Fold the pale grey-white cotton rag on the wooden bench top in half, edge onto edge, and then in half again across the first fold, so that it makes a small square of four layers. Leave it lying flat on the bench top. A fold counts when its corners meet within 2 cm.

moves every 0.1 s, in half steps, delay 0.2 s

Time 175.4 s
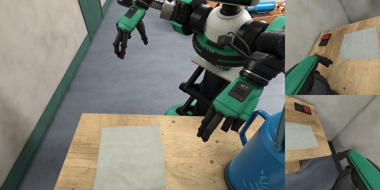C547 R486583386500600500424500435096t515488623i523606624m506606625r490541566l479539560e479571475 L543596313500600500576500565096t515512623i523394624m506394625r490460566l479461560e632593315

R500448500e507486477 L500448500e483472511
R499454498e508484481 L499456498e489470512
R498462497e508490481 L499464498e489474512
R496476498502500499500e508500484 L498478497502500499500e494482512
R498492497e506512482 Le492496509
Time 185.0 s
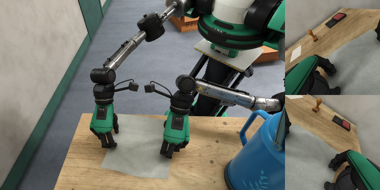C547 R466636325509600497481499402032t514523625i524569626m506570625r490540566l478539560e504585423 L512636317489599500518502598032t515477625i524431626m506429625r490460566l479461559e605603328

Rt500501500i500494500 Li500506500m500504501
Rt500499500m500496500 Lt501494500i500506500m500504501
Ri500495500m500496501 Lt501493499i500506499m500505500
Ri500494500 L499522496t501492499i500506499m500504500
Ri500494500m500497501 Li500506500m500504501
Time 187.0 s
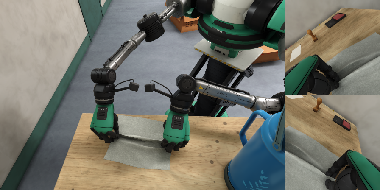C547 R466636326510600498481499402000t515531623i523545624m506546623r490540564l479539558e503586424 L512636317488599501519501598000t515464625i524453625m506451625r490460564l479461557e605604328

R496522495t501515496m500496499 Ll500500498
Rr500500497l500500498 Lr500500497l500500498
Rr500501497l500500498 Lt502478492l500500498
L501520494i496507497r500499497l500499498
R496512495r500501498l500501498 L501512494t502480493m500506497r500499497l500499498
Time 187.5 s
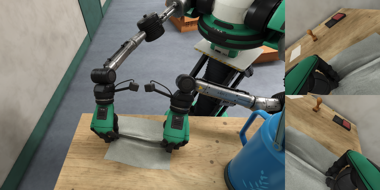C547 R466636326510599498481499402000t516532623i524545624m506545623r490540560l479539554e503586423 L511636317488599501519501598000t515463625i524454624m506451624r490460560l479460554e605604328

R496502495t501514497i498495498r500501498 L501502494i497507497
R496492495 L501492494t502481493r500499498l500499499
R499478498r499501499l500501499 L502478496i498507497l500499499
R500454503t500513496m499496498r499501499 L502454499t502484495i498506498m499505498r499499499
R501436504498498501500t500508497i498496498m499497499l500501499 L501436502497502500500t501488497i498504499m500503499r499498499
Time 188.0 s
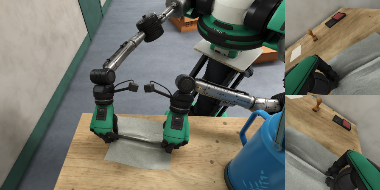C547 R466635325510599498481500402000t516532624i524546624m506545624r490541557l479540552e502585424 L511635316489599502518500598000t515463625i524453624m506451625r490459556l478459551e605603328

R500424500491494502500t499505499i499498499m500499500r500501500l500501500 L500426503490506503500t501490497i499503499m500502499r500499501l500500501
R499424498480488503500r500501501l501500501 L500424500481512505500
R498432497468480502500 L501430494469520506500r500501502l501501502e518472483
R496442495458474502500t500508498i499498499m500498499 L501440492462526510500e532474479
R495458494453472502500t500509498i499497499 L501458492456528515500t501489497
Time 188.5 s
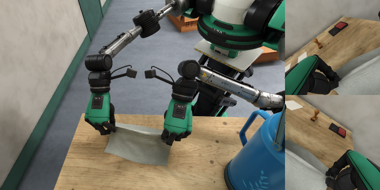C547 R466619324508599489487491401000t516532624i523545624m506545624r490542557l478541552e497583430 L511618316487599493524510597000t515462625i524453625m506450625r490457557l478458552e605597325

R493474495453476499500t500510497m499497499r500500499l500500499 L504474492457526516500
R495488497469484499500t500512496i498496498m499496498 L503490495472516510500t501488496i498505498m499504498
Rt500512496i498494498 L502498499488506504500t501487496r500499499l500499499
Rr500501499 Lt501486495i497506497m500505497r500499498
Rm500496498l500501500 L500502500t501485495i497507497m500506497
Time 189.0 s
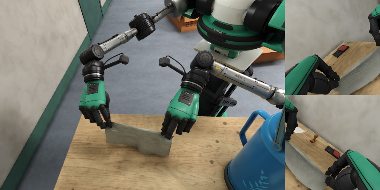C547 R465610322512591460505460409000t517534624i524547625m506545624r490542556l478541551e495590435 L511610313473591467539541583000t515461625i525452625m506450625r490458558l479459553e613595322

Lt501484494i497508497m500507497l500500499
hold
Rt499509497i497494498 Lt501486495i497507497m499506497
Rt498505498i497496498m500498499 Lt500490497i497505498m499504498e503484495
Rt498504499i498497499m500499500r500499501l501499501 Lt500492498i498503499l501500501e505468491
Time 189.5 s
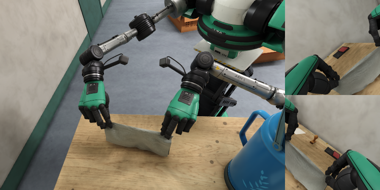C547 R465610322512591460505459409000t517534624i525547625m506545624r490543556l478542551e495590435 L511610313473591467538541583000t516461625i525453625m507450625r490457556l478459551e613595322

Rt499506499i498497499 Lt500490497i498504499r500500501e506458488
Rt499508498i498496499m499499499 Lt500489496m499505498e505462491
Rt499506499i498496499 Lt500488496i497506498
Rt499505499i499496499 Lt501486495m499506497r500500499l500500499
Rt499504499m500499500r500500501l500500501 Lt500488496m500505497
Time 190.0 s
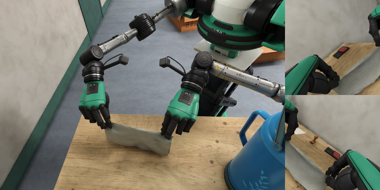C547 R465611322512591460505459409000t517533624i524547625m506545624r490542557l479541552e495590435 L511610313473590467538542583000t516461625i525452625m506450626r490457557l479459552e614588320

Rt499505498 Lt500489497i498505498
Rt499506498i498495498m500498499 Lt501488496i498506498
Rt499507498m500497498r500500499l500500499 Lt501487495m499506497
Rt499508498 Lt501486495i498506498
Rt499509498i497494498r500501498
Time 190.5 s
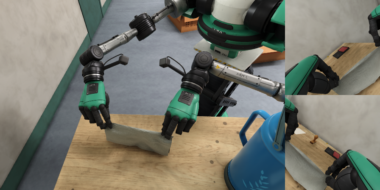C547 R465611322512591460505459409000t517533624i525548625m506545624r490542558l478541553e495590435 L511610313473591467538541583000t516460625i524452625m507450625r490457556l478459551e614588320

Rt499510497m500496498l500501499
Rt500511496i497493497 Lt501486495
Lt501485495i498506498m500507497
hold
R498500501497500500500
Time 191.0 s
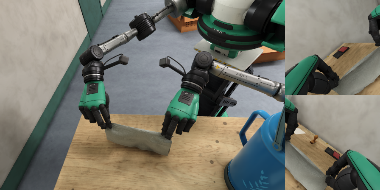C547 R465611322512591460505459409000t517533624i524547624m507545624r490543556l478542551e495590435 L511610313473591467538541583000t516460625i524453625m506450625r490457556l478459551e614588320

R501506504486500498500 L502504503489500506500i497507497
R500512510472500497500 L505512509474500513500
R503520520465500497500t500511497 L506520521468502515500m499505497r500499499
R504522527466500499500t500510497i499496498m499497498e499572557 L505522529468502515500
R507530541470502498500t500511497i498495498 L508530542473498514500t500499500i499501500m500499500e489522506
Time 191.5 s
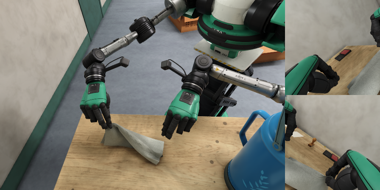C547 R465612323513584447505446416000t516533624i523546624m507545624r490543556l478542551e494599441 L511612314467583456535554576000t515457624i525452625m506452625r490457556l478459551e616590321

R508536552473504498500t500510497 L510538554476496512500i499498500m500499500r500502504l501501503
R510544561479504499500t500511497 L510544561482496509500t500498499i499499500r500502506l501502505
R511548562484504500500t500512497i498494498m499496498 L510548561488496504500t501493497i498502499m500503498
R511550555492506499500 L511550555494492502500t500495498i499503499m500502499r499500500l500499500
R511550545497508500500 L509548547497490500500t500497499i499502499m500501499r500500499l500499499
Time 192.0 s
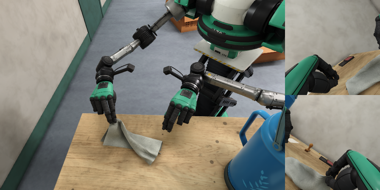C547 R468623337511570430502429430000t516533624i524547625m507545624r490543556l478542551e497617458 L514622328461570440528571565000t515457624i524450625m507450625r490459561l479460555e611598324

R507542535499508498500t500510497i498494498m499497498 L506544536500492500500
R506538526500506497500t499506498i499496498m499498499 L504538527500494500500l500501501e478518517
R505528519t499505499i499497499m499499500r500500501l501499501 L502526519500496500500m499501500
R504518512r500499501 L503516513
R503510508t499505499i500501500m500502500r500499502l501499502 L502510506t501500499i500499500m500499500r500500501
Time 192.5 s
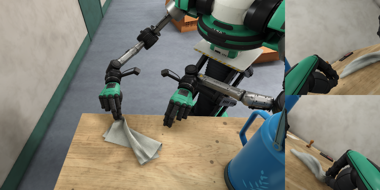C547 R469631344508570429497429430000t516532624i524546624m506545624r490543556l478542551e501623468 L515631335464569437524572566000t515457624i524449625m506450625r490459560l478460555e605604328

Rt499502499i500508501m500509500r499500504l501499504 Lt501506500i501494500m500493500r500501503l501500502
R500500500t499500500i500509500m500515501r500499504l501498507 Lt500510500i501488501m500489500r500501505l500500503
Rt499499500i500515501m500515501r500498507 Lt500510501i501490501m500490501r500501505
Rm500509501r500497504l500499504 Li500495500r500500502l500500502
Rm500503500r500499503 Lt500502500i499499499m500498500r500500501
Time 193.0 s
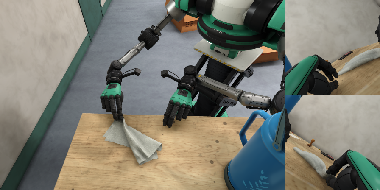C547 R470633344508570429497429430008t515533624i523554625m506558625r490541562l479539558e502624469 L515632336465570437524571566011t515466624i525439626m506440625r490460565l478460558e604605329

Ri500502500r500500502
R501498502t500499500i500501500m500501500 L501500502t500501500l500500501
R502498516t500496500i500504500m500504500 L502498516t500504500i500496500m500496500
R506496533501498502500t500498500i500502500m500502500 L506496533500504500500t500502500i500498500m500498500
R507480535511494501500t500494500i500506500m500506500 L507480535509504495500t500507500i500493500m500493500
R506460523523494500500t500498500i500501500m500502500e452448526 L506464523521506491500t500502500i500498500m500498500
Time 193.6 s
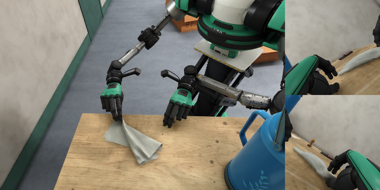C547 R470633346508570429497429430019t515530624i523564625m506564625r490540566l479539559e502624472 L516632338464570438524571566018t515470624i524437625m506436625r490460566l478461559e603606330

R503456508526508494500t500493500i500506500m500506500 L507452505527508489500t500507500i500493500m500494500
R506468498523528490500t500493500i500507500m500506500 L512456493524510491500t500506500i500494500m500494500
R514474489517540486500m500506500 L517458486521512491500e538470474
R519474482514542486500 L522460485518514491500e544466475
R519478479514544486500 L523460487518516491500
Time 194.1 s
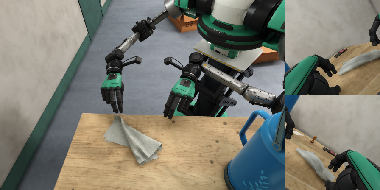C547 R471626350506581441488442420034t515522624i523572625m506571625r490540566l479539559e492613478 L518624342466581453533557575034t515478624i524428625m506428625r490460566l478461559e608601326

R520482474516554485500 L528460480523516490500
R522486467521564481500 L537458473527520489500
R527486460522570480500 L548458467530522486500
R530490458524572478500 L554464465530522486500
R533496458524572478500e539482369 L557474465530522486500
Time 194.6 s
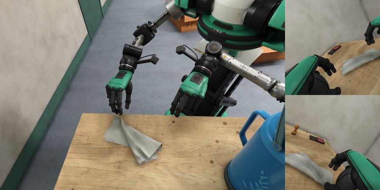C547 R476622344494589454446458427038t515520624i523574625m506573625r490540566l479539559e499619461 L525614337469592475549538578037t515479624i524427625m506427625r490460566l478461559e626592321

R533502458525570477500e531454373 L557482465530522486500
R532506459527570479500e537440373 L549488469527520489500
R532510459527570479500e544422378 L538492474521514491500
R531516462525566480500e547412389 L523498487513508494500
R524516466522562483500e550400402 L509498495
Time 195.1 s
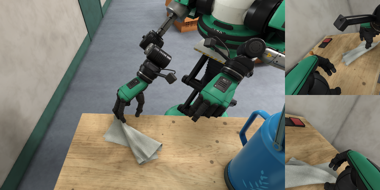C547 R483622335490597478407484468038t515520624i523574625m506573625r490540566l479539559e508609430 L539609330477597503566513574037t515479624i524427625m506427625r490460566l478461559e648583322

R518520475520556484500e560404414
R512520483517546486500e564412429
R507518492513534490500e558430451 L500500500
hold
R498502501502506499500
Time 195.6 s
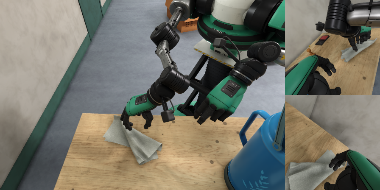C547 R489627329499600499401499516038t515520624i524574625m506573625r490540566l479539559e522587410 L541609329479598507568509573037t515479624i524427625m506427625r490460566l478461559e649582322

hold
hold
R491492507496486498500
R481486518493472498500e420534551
R469480532489458496500e391532579
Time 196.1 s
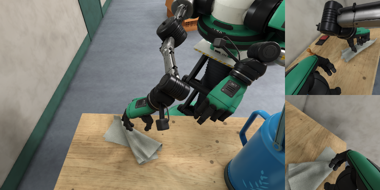C547 R488627329500600500402500519038t515520624i524574625m506573625r490540566l479539559e522586410 L541609329479598507568509573037t515479624i524427625m506427625r490460566l478461559e650582322

R464480539488450494500e394526592 L496498501t500497500i500502500m500503500
R460480542486446496500e408526596 L482502494500492497500t500495500i500504500m500505500
R457484539486444496500e424526594 L463506483501480494500t500495500m500505500
R455488536486444496500 L442512472501470492500t500496500i500504500m500504500
R451492534486444496500 L430518466501462489500t500499500i500501500m500501500e382524487
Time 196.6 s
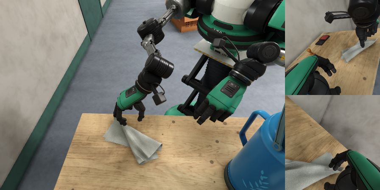C547 R481622337505599491402503479038t515520624i524574625m506573625r490540566l479539559e498593432 L539609328480598507565508575031t515476624i524430625m506430625r490460566l478461559e644583321

R449496533486444496500 L424522466500460487500t500494499i500502500m500503499r500500499l501500499e375516494
R450500530486446496500 L425526467500458487500t500501500i500499500m500501500r499500500l501500500e376510504
R457504524489456496500 L427534469500458487500t500496499i500502500m500503499r500500499
R468502515490468497500 L428538471500458487500t500502500m500499500r500500501
R483502508494482499500 L431544471500458487500t500498500i500501500m500501500r500499500
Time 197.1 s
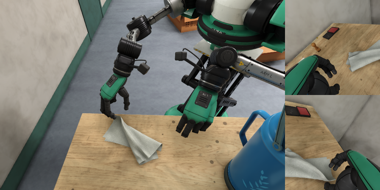C547 R469621344515598484423501436038t515520624i524574625m506573625r490540566l479539559e489598450 L522615320489599503538502592024t515472624i524432625m506434625r490460566l479461559e615588320

L435546473498460488500t500494499i500502499m500503499r500499498l500500498
L448542480497466490500t501490498i499504499m500505499r500500497
L463532486499474493500t500503501i500500501m500498501r500500501l500501501
L481518492499486496500l500500502
Lr500500502l500500502
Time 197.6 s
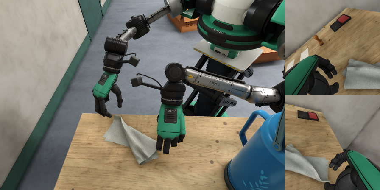C547 R466622346517597483431500428038t515520624i524574625m506573625r490540566l479539559e489598453 L506625313499600500507500600013t516465623i523436624m506438624r490460564l479460558e592590328

hold
hold
hold
L502512499504500502500
L502536499510500503500
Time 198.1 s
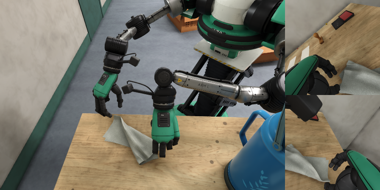C547 R466622346517597483430500428038t515520624i524574625m506573625r490540566l479539559e489598453 L505627313500600500503500600024t515472624i524434626m506434626r490460566l479461560e590590329

L503550498511500501500
L502550499
L500536500
L498526501
L500522503
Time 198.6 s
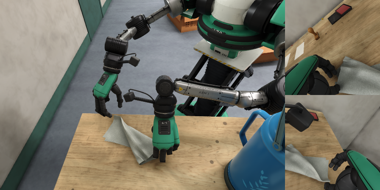C547 R466622346517597483430500428038t515520624i524574625m506573625r490540566l479539559e489598453 L505636312499600506503495600023t515472625i523435626m506434626r490460566l479461560e592594330

L500518503i500498500m501500500
L500516503
Li501498500
Li501498501
Lm500499501
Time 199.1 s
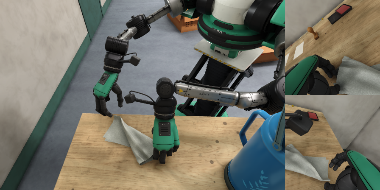C547 R467622346517597483430499428038t515520624i524574625m506573625r490540566l479539559e489598453 L505636312499600504503496600023t515473624i523435625m507434625r490460566l479461560e592594330

Lt500501500i501497501
L500514503t499503500i501495501m500496501
L501514504500510497500t499504500i501494501
L502512506499518496500t500504500i501493502m500495501
L502510506499520496500t500505499i500491501m500493500
L502510506500518497500t500504500m499493500
L504512505502516499500t500505500i500489501
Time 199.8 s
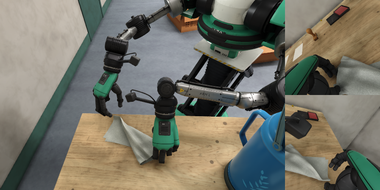C547 R467622346517597483430499428038t515520624i524574625m506573625r490540566l479539559e489598453 L505636313500600503510497599030t515476624i524432625m507431625r490460566l479461560e594594329

L505510506502514499500i501490500m500498500
L505510506503512498500t500505500i501488500m500498500
L504510505500510497500i501489500
L504510505500508497500t500506500i501488500m500496500
L504510505502508499500t500506500m500495500
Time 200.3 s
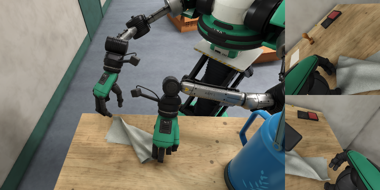C547 R467622346517597483430499428038t515520624i524574625m506573625r490540566l479539559e489598453 L506636314501600503522497598044t515482624i523423625m506424625r490460566l479461560e597595327

L504510505502508499500t500508500i501490500m501493500
L505512503502506499500m501493500
L505510503502506499500t501507500i500492500m501492500
L504510505t501506500m500492500
L504510505503504498500t500507500i500494501m500491501
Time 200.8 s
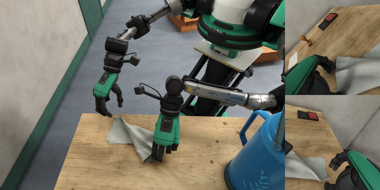C547 R467622346517597483430499428038t515520624i524574625m506573625r490540566l479539559e489598453 L507636316500600502528498596061t515491624i524412625m507418625r490460566l479461560e599595327

L504510505t500507500i500495501m500491501
L504512505500504497500t500506500i500496500m500491501
L504512505i500495499m500490500
L504510502t499500500i500497499m500490500
L504510502t499502500i500496500m500489500
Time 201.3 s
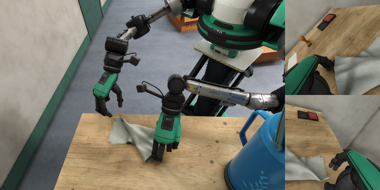C547 R467622346517597483430499428038t515520624i524574625m506573625r490540566l479539559e489598453 L508636317501600501531499595078t515500624i524404625m506409625r490460566l479461560e600595326

L504510505503502498500i500498500m499491500
L505510506t500504500i500498500m499490500
L504510505t500504500m500491500
L505510503t500505500i499498500m500492500
L504510505t500505499m500493500
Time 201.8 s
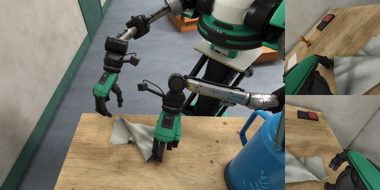C547 R467622346517597483430499428038t515520624i524574625m506573625r490540566l479539559e489598453 L508636319501600501532498595090t515504624i524399625m506399624r490460566l479461560e600596326

L504510505t500505499i499498500m500493500
L504510505502500499500t500505499i500498500m500493501
L504510505t501504499m500495501
Lm500498501
Li500501501m500500501
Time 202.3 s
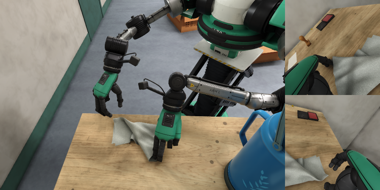C547 R467622346517597483430499428038t515520624i524574625m506573625r490540566l479539559e489598453 L509636320501600501532499595096t515511623i523395624m506392625r490460566l479461560e601596326

Lt500500499i500502501m500502501
Lt500498501i500503501m500503501
Lt500497501m500504501
Lm500505501
L504494499i500502501m500506501
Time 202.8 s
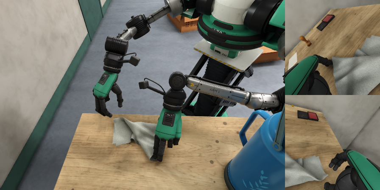C547 R467622346517597483430499428038t515520624i524574625m506573625r490540566l479539559e489598453 L509636320501600500532499595096t515511623i523396625m506392625r490460566l479461560e601596326

Rt500503500i500498500m500498500 L506476498t500494501i500503501m500505501
R497502500500494500500m500499500 L505458496t500492501i500505500m500508500
R497500502500490500500t501507499i500496499m500497499r500500498l500500499 L503450498t500491501i500507500m500511500
R497504502500484503500t501500500i500499500m500499500r500501500l501500500 L501460502501502504500t499488500i500507499m500511500
R500508500499480506500t500503500i500498500m500498500r500500499 L498478504502504506500t499489500m500511500
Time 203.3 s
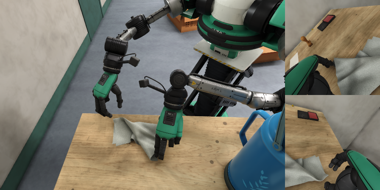C547 R466622346517597483432500427034t515523624i523572625m506572625r490540566l479539559e489598453 L510631320502600502532498595087t516503624i523402627m506400626r490460566l479461560e601594325

R502510496499476506500t500499501i500500501r500500501l500500501 L495492507502508509500t500489500i501507499m500511500
R502510493501476504500t500502500i500499500 L493498511502510512500t500488500i501511500m500512500
R501508492501478504500t500499500m500499500 L490504513501510514500t500489500i500512500m500512500
R504508492500478503500 L490506513502510516500t500491500i500511500m500511500
R503506495500482503500 L492506509503510513500t500498500i500510500m500506500
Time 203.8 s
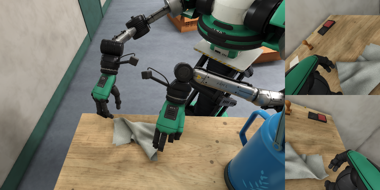C547 R466624345517598487447498416030t515525624i523570625m506570625r490540566l479539560e489598452 L508627321495600503537499593054t515486625i524416626m506419626r490460566l479461560e604594325

R502506496500486503500 L495504507502508509500t500498500i500505500m500504500
R502502499500492503500 L497502505m500502499
Lt501491498i499503499m500505498r500500498l500500498
Lt500499500i500501500m500501500r499500500l501500500
R500500500 Li500501500m500499501
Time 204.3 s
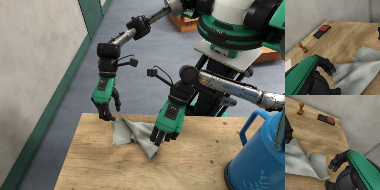C547 R467625344516598489457496410030t515524624i523569625m506569625r490540566l478539560e489598451 L506628323487599505543501590037t515480625i524426626m506428625r490460566l479461560e606596324

Lr500500501l500500501
R502506499500494500500m500501500 L502508499500498500500t500501500m501500500
R502518499502484503500 L500520497497496502500t500494499i500502500m500503499r500500499l500500499
R500530497502478506500 L500530497t500497500m500502500r500501500l501500500
R500532497501480504500 L500532497t500496500m500502500r500501500e504506502
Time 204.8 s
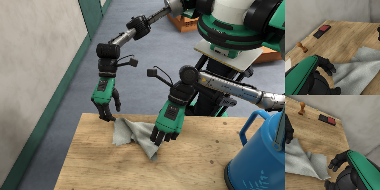C547 R467627344516598490462497408030t515524624i523569625m506570625r490540566l478539560e490599451 L506630323486599505542502591034t515478624i524428625m507429625r490460566l479461560e606597325

R500532500501486502500 L500526497t501491498i500505499m500504499r500500498l500500498
R501526502501492502500 L500520500t500501500i500501500m500501500r500499500l499500500
R501520502 L500514500m500499500l500500501
R500514500 L500510500
R500508500 L500508500l501500500
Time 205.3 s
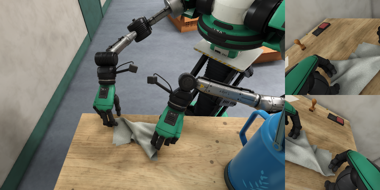C547 R467634344514599493472497404031t515524624i523569625m506570625r490540566l478539560e491600450 L506636323486599504541503591027t515474624i524431625m506432625r490460566l478461560e607598325

R500504500 L501510502499500498500
L501512502t500503501
Lm500498501
Lt499504501
Lt499505501
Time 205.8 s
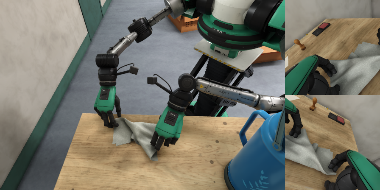C547 R467635344514599493472497404031t515524624i523569625m506570625r490540566l478539560e491601450 L506636323486599503541503591028t515474624i524431625m506431625r490459566l479461559e607598325

hold
R499500498 Lt499506501
Lm499498501
Lt499507501
R498500497
Lt499507501
Lt499508501
hold
Lm501498501
Lt499508501m501497501
L501514502501500494500m501497502
L498516501500500487500t499508502
L497516502499500483500t499508502
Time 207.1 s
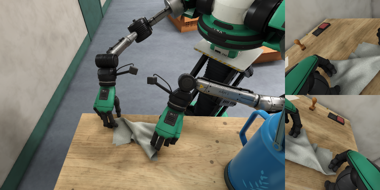C547 R466635344514599493472497404031t515524624i523569625m506570625r490540566l478539560e491601449 L506636323486599503541503591029t515475624i524431625m506431625r490459566l479461559e607598325

L497518502501500482500
L497518502499500486500t499508501m500496501
L500520503
L502518503500500497500t499507500m500495502
hold
